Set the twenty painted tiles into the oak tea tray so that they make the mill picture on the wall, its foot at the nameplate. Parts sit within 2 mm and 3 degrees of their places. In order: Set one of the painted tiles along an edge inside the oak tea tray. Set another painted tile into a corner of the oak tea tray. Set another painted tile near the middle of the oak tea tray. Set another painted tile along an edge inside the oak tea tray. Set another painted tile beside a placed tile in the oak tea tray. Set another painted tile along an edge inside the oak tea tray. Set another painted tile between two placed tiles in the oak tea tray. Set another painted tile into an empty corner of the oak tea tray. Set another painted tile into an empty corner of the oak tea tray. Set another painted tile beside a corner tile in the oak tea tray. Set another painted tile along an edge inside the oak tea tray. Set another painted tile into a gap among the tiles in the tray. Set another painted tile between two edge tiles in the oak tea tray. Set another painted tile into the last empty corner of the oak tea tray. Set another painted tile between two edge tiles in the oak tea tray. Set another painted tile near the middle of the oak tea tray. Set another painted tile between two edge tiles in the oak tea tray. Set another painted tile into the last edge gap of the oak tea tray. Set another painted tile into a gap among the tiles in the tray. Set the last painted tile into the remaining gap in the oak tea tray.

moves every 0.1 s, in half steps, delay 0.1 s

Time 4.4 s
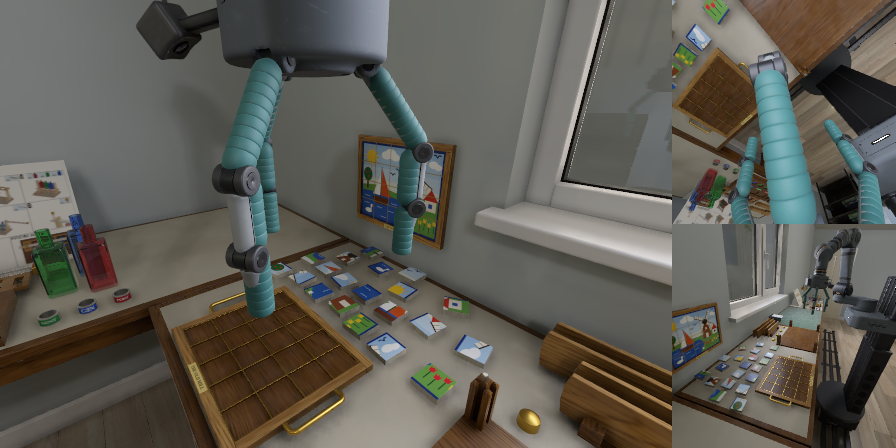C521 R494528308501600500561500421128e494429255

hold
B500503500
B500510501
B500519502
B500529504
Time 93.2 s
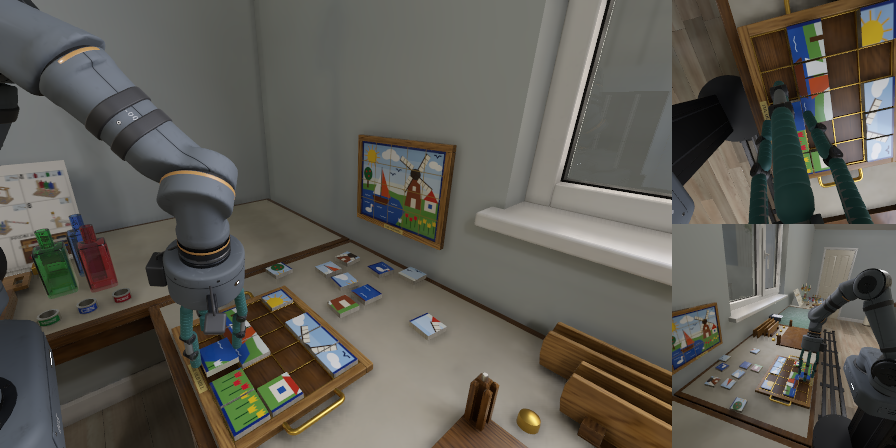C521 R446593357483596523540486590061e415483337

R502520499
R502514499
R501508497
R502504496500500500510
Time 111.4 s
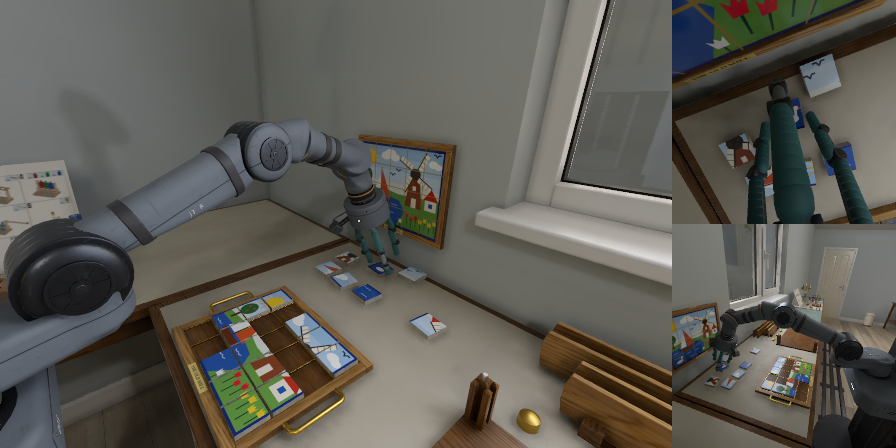C521 R531599438533593519584481448070e467518383

R499508498
R502502499
hold
hold
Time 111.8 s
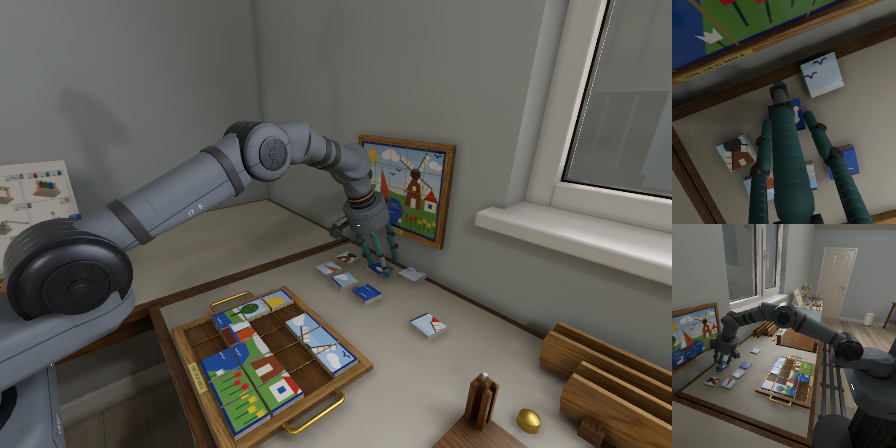C521 R531600438533592520583481448062e466518383

hold
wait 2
R500480500
R497460499
R483454491498498501500
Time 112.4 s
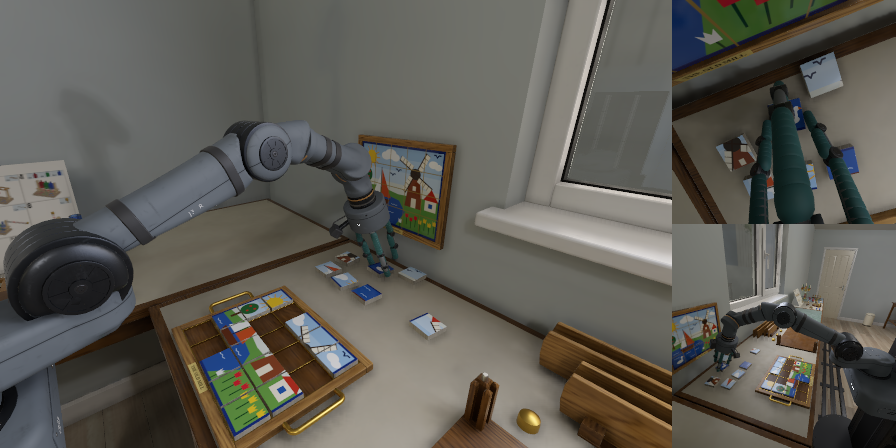C521 R531599438533592520583481448061e466518382

R467464480
R444474464
R422482451498498501500
R403488439e423418469
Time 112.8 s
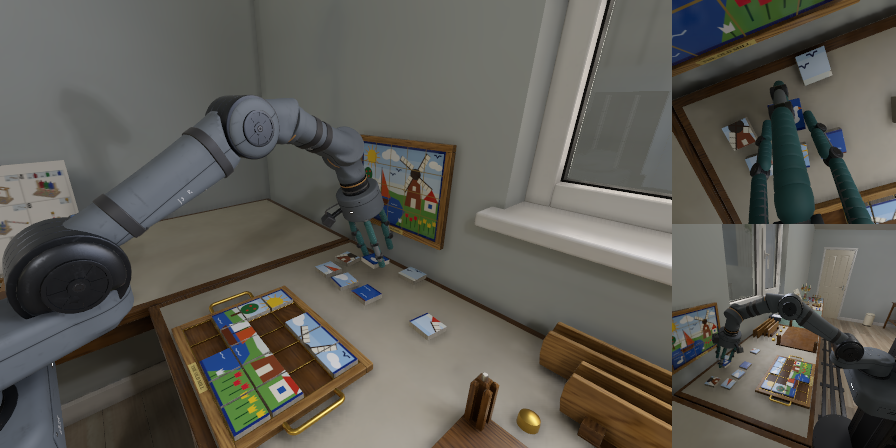C521 R525591434533592520584481449061e461506379

R393496433496498505500e420428466
R388500429496496505500
R391502430
R391504430496498505500
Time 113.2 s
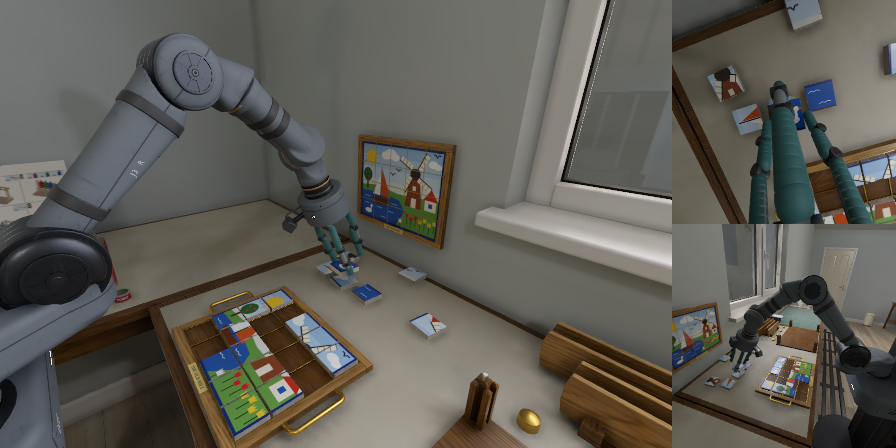C521 R503589420532592521586481452061e443489371

R389504431496496505500
R390502432495496503500
R389502431495496503500
R389502431
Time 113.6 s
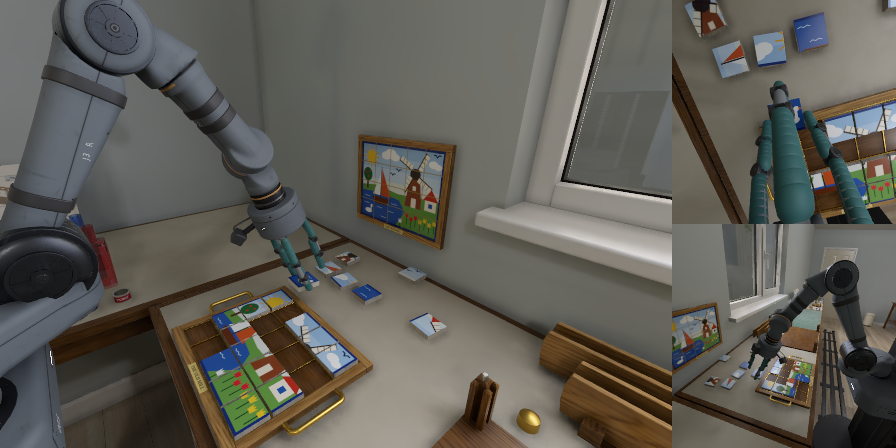C521 R479590406530593521587482454061e427479361

R395502432496498505500
R407502441496496505500e427486462
R418506448e430492472
R426506453497498502500e428498477
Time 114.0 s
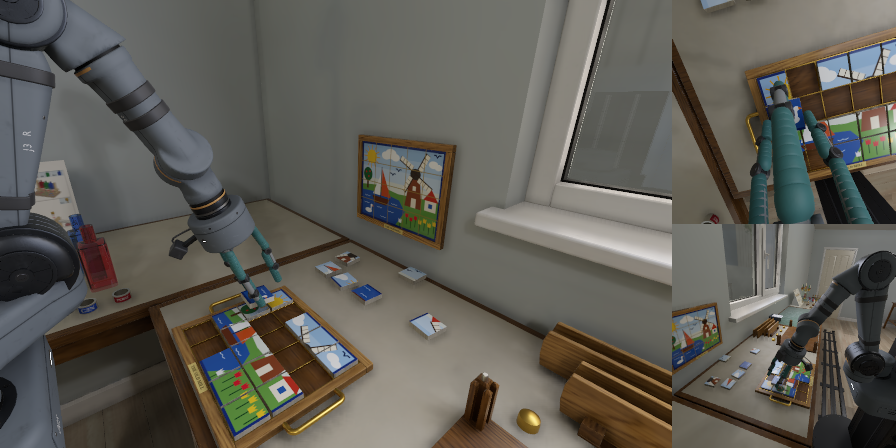C521 R457590392528594521589483457061e409474351

R425506451497498502500e421502477
R425508451497498502500e424504473
R437510456497498502500e440504473
R457512467e463506480
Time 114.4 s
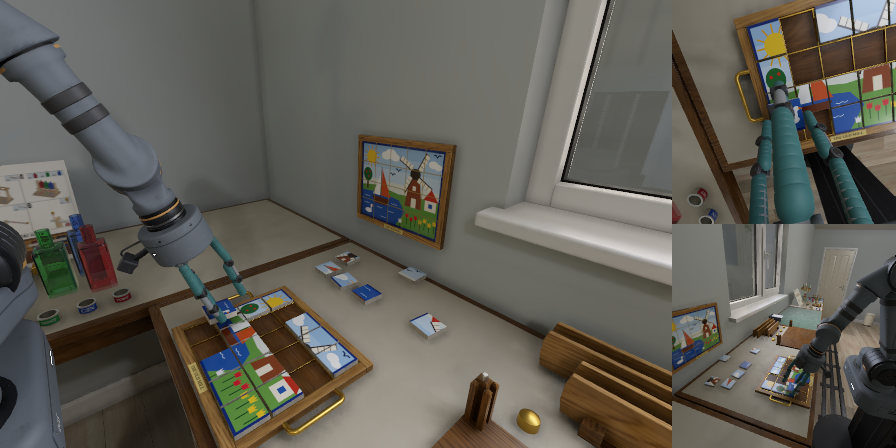C521 R441591382527594520589484458061e393474346

R478510483
R492508495
R499506498
hold
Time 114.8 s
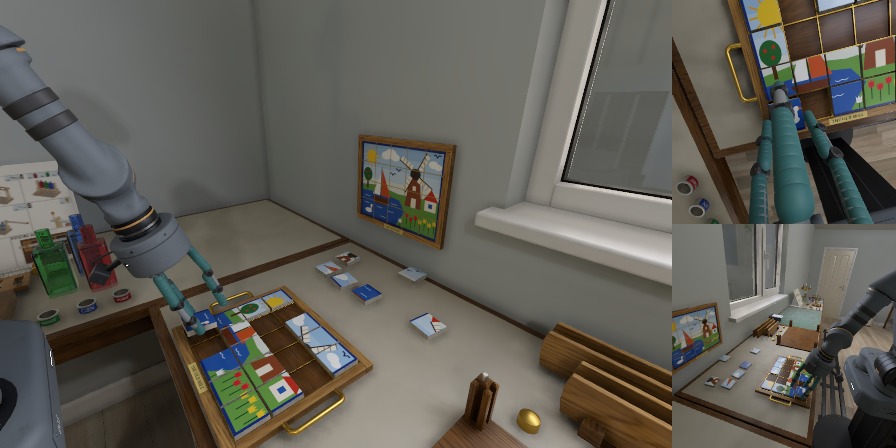C521 R434593378526595520590484459061e388475343

R500500500
hold
hold
R501508502
R499518503
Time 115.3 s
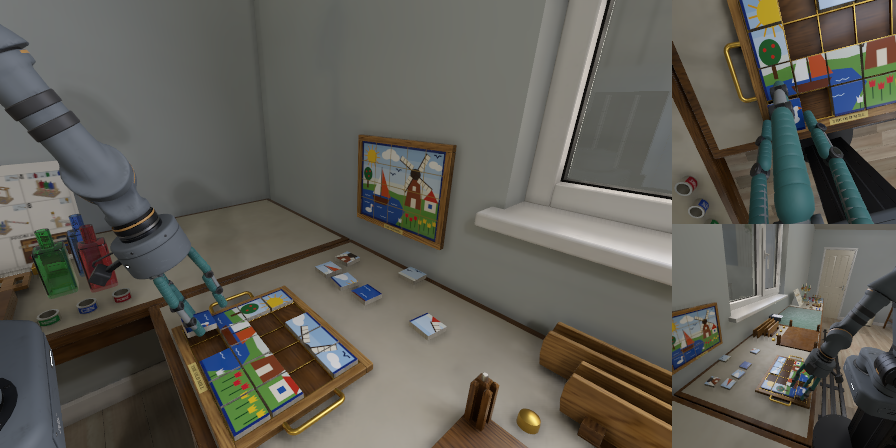C521 R434594378526595519590484459061e389475343

R499520503
R499514503
R501508502
R504506502500500500510
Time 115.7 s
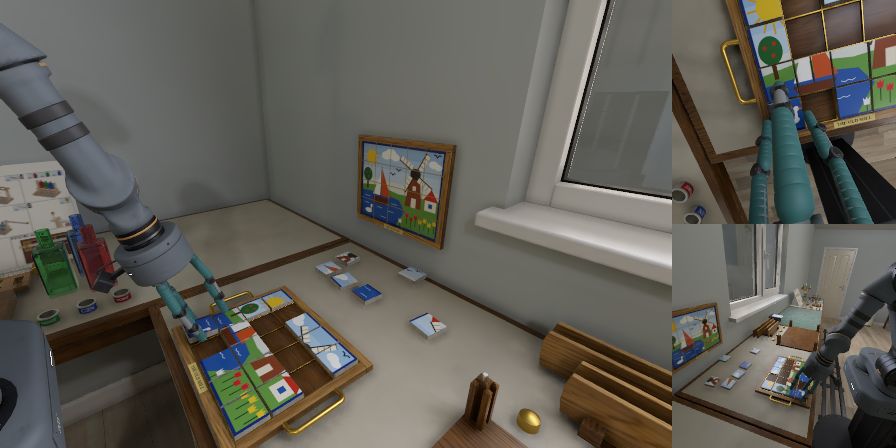C521 R434597378526595519590484459061e392476346

R504504502500500500509
hold
hold
hold
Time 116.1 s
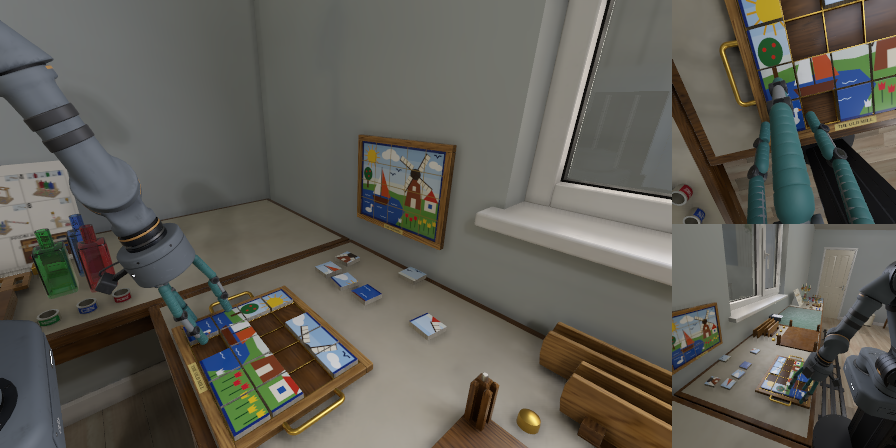C521 R435598378526595519590484459070e393477346

hold
R500484500
R504470502500498500500
R514468512498490501500
R530474524498480501500
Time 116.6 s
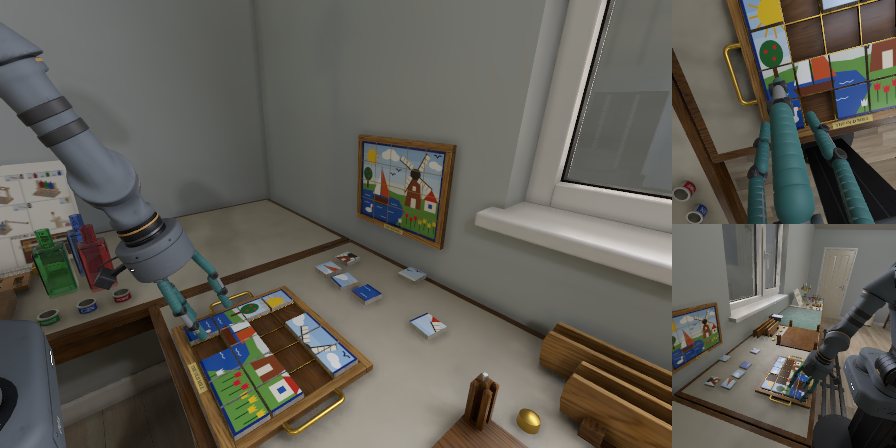C521 R435595379526595519590484459070e390475345

R552482541499468503500
R570488556498458504500
R589494568497448502500
R598498575497440502500
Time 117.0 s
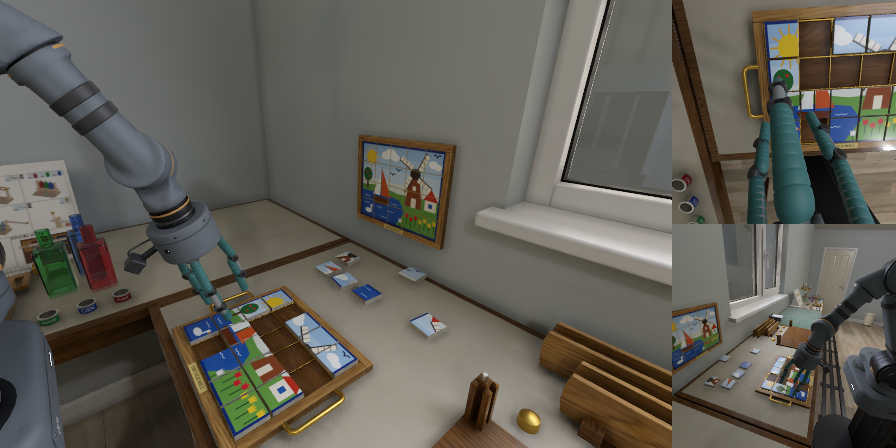C521 R446590386519595522597485480070e398476348

R599500576498438501500
R598500575498438501500e588566546
R599500574498438501500e591576548
R599502574497436499500
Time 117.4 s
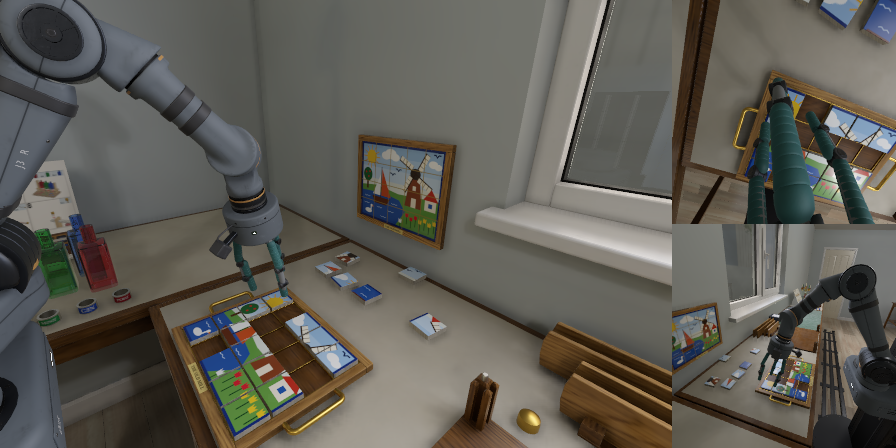C521 R466590402507597525596487524070e419485359

R606508572499438498500
R601510568499438498500
R589510561499444498500
R578516554498452497500
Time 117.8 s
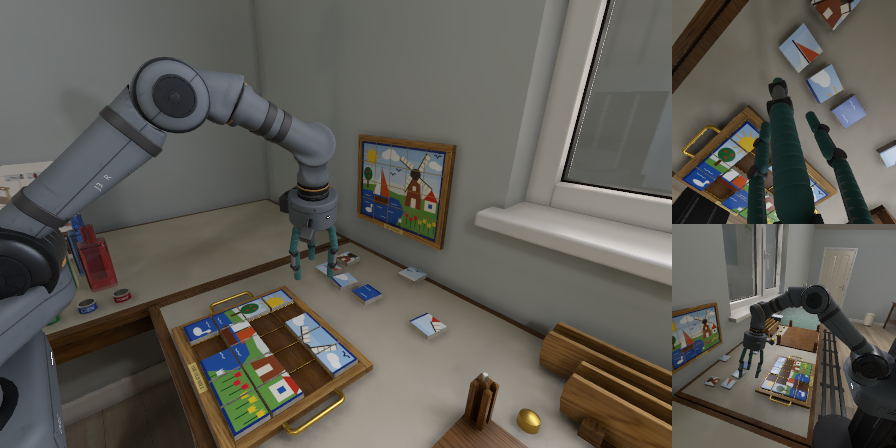C521 R488591417495597522575490565070e445500371

R561520541500462496500
R540518528502476496500
R521514516503488498500
R509512507502496499500
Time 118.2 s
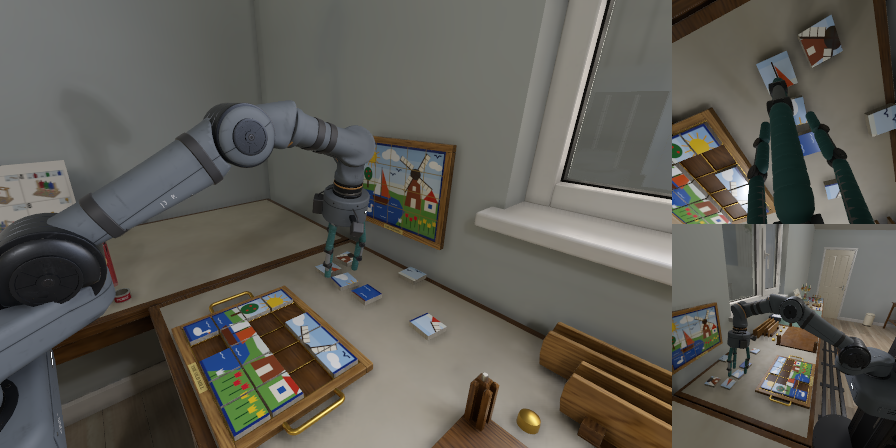C521 R501594426490598518554490584070e462512378

hold
R500502500
R500500500
hold
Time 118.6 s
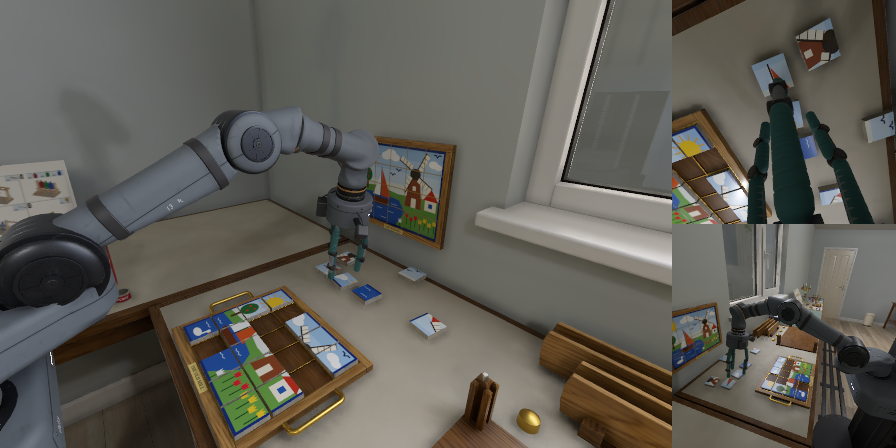C521 R502596427490598518552490585070e463514378

R502504499
R502514499
R502524499500502500500
R501524497
